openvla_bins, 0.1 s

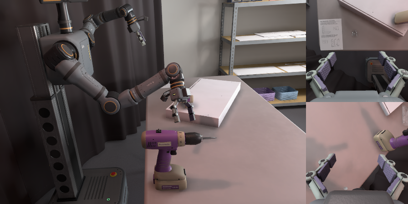R 139 84 998, 19 97 -17, -66 0 -75, 106. L -58 -382 1530, 47 79 39, 3 42 -91, 106. Camera 1357, -6 -92 -39

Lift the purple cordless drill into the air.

119 131 117 116 149 129 255 128 128 128 128 128 128 255
